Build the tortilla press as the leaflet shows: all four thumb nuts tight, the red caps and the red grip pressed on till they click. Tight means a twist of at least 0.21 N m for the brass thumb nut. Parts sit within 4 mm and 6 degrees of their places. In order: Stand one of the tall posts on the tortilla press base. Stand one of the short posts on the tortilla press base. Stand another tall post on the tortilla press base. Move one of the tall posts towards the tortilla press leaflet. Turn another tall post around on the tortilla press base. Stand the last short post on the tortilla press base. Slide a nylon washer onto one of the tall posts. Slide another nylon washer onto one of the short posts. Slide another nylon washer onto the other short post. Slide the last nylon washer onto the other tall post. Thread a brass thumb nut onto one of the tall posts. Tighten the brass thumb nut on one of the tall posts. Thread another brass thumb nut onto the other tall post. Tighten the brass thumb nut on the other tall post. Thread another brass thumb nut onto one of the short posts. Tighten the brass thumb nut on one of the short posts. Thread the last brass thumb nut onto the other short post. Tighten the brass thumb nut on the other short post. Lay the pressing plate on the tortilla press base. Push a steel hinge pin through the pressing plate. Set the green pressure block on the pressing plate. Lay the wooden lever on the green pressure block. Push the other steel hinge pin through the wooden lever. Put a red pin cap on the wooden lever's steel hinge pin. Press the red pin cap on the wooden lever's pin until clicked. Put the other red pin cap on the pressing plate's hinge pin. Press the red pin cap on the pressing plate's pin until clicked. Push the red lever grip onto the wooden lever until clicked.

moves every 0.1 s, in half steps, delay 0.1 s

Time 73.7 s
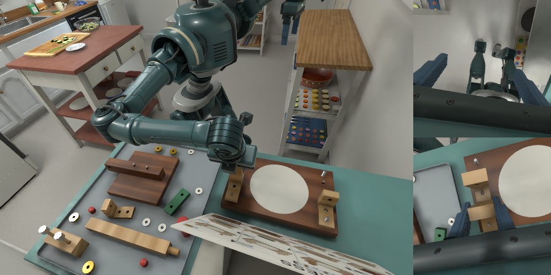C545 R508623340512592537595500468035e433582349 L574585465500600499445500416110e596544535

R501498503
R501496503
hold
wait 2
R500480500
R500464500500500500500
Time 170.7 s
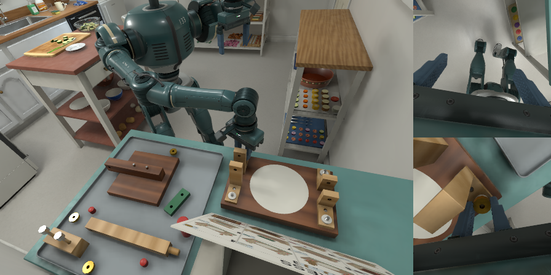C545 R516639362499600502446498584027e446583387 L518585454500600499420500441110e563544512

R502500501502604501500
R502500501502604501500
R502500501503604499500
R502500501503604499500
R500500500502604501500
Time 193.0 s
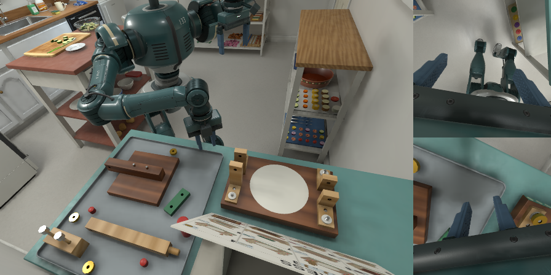C545 R481636373501600500596499527037e405587373 L518585454500600499420500441110e563544512

R409510531501510503500
R409512531501510503504
R409514531504508502500
R414516529504508502500
R438524521501506503500
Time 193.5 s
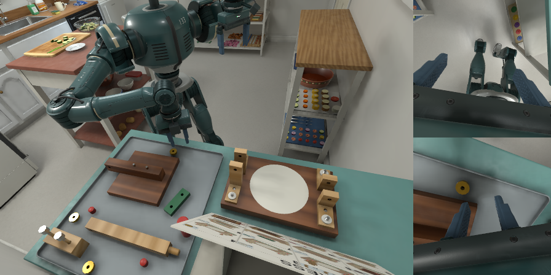C545 R456639381501600501598499519042e381588375 L518585454500600499420500441110e563544512

R465528512501504503500
R487518505
R496506500
hold
hold
R500512500499504502500
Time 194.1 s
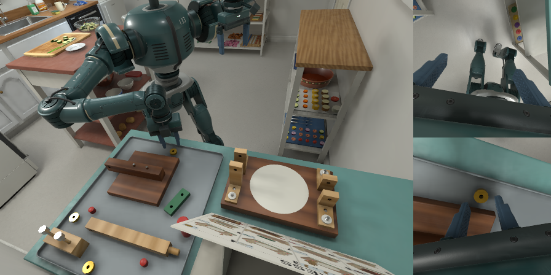C545 R452643383500600501599500517042e377589376 L518585454500600499420500441110e563544512

R498526499497506501500
R498538499497506501500
R498542499
R500532500
R500518500
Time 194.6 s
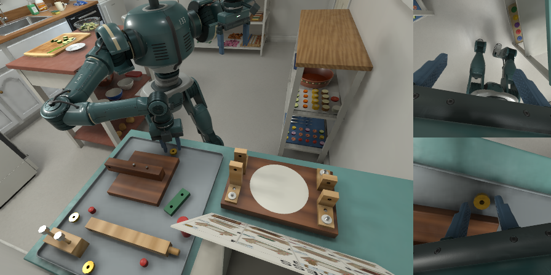C545 R451651382498600500599502513042e377592377 L518585454500600499420500441110e563544512

R500508500
hold
hold
R500500500500500500460
R500500500500500500460
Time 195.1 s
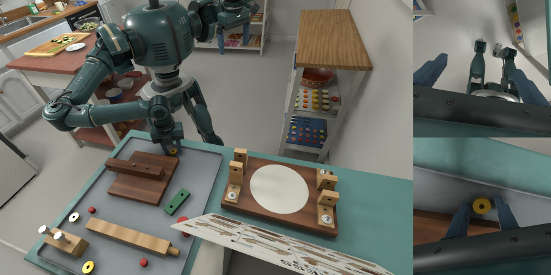C545 R451653382499600500599501514037e377593377 L518585454500600499420500441110e563544512

R500500500500500500462
hold
hold
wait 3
R500476500
R500454504
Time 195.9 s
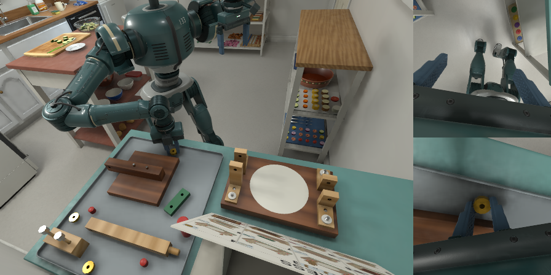C545 R451652383498600500599502514026e377592377 L518585454500600499420500441110e563544512

R497456525
R493470550
R492474570
R492472576
R493476564
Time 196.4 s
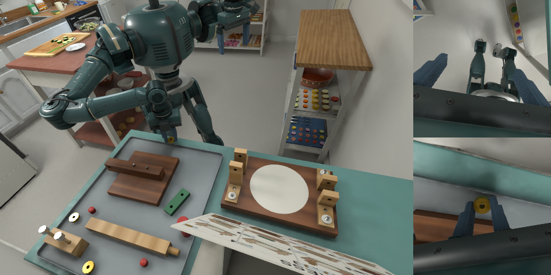C545 R450642394499600499599501513026e378590376 L518585454500600499420500441110e563544512

R496484545e512492495
R497492523
R499498506
hold
hold
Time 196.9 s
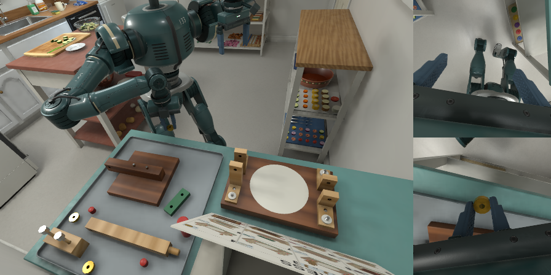C545 R449639402499600499599501513026e380589375 L518585454500600499420500441110e563544512

B502501500
B508505500
B516511500
B524517500
B531522500
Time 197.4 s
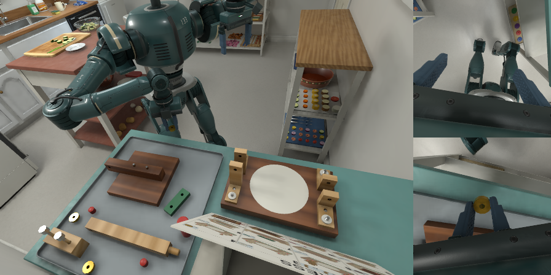C545 R454639400499600499599501513026e387589373 L523585452500600499420500441110e570544509

B538526500
B543530500
B547533500
B550534500
B551535500
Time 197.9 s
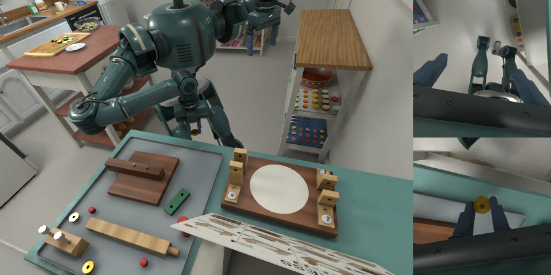C545 R481639391499600499599501513026e415589363 L550585443500600499420500441110e598544500

B550535500
B548534500
B546531500
B542528500
B536525500
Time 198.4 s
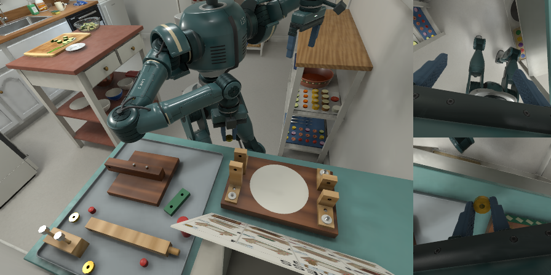C545 R511639380499600499599501513026e445589352 L581585432500600499420500441110e628544489

B529521500
B522515500
B514509500
B506504500
hold
